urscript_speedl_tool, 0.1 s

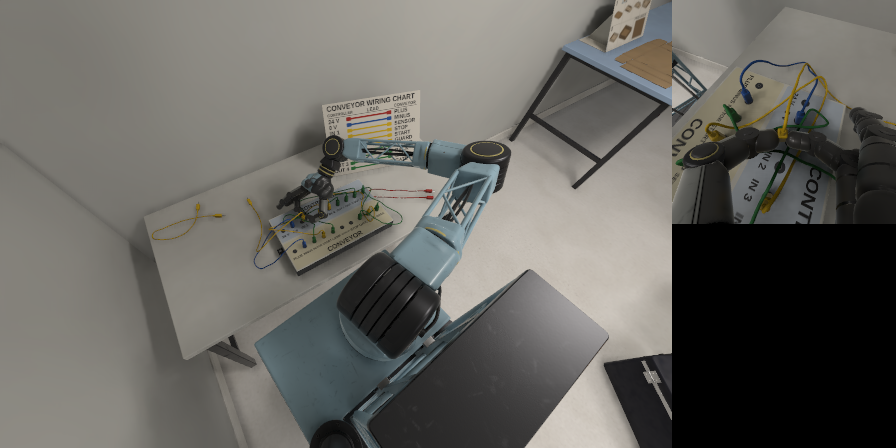R -121 886 586, -45 68 -58, -79 0 62, 7, tips 0 -18 157, 30 94 177, 0 13 160, -30 107 171. Base. Head -37 58. Camera 970, 0 85 53, 100 0 0

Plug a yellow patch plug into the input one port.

speedl(in_tool([0.002, 0.028, 0.009, 0.00, 0.00, 0.00]), a=5)
rq_move(255)
set_thumb([0.000, 0.000, 0.000])
set_index([0.000, 0.000, 0.000])
set_middle([0.000, 0.000, 0.000])
set_ring([0.000, 0.000, 0.000])
set_base([0.000, 0.000, 0.00])
set_head([0.00, 0.00])
